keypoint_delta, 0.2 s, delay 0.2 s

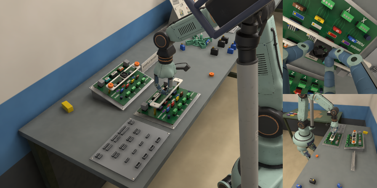R 62 738 1031, -2 100 -3, -52 -3 -85, 18, tips 0 -40 146, 5 2 147, -6 2 147. Base. Camera 820, -3 59 81, 100 6 0

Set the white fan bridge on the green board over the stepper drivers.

R499500505503500505496500494t500515496i479489485m521489485 B500500500
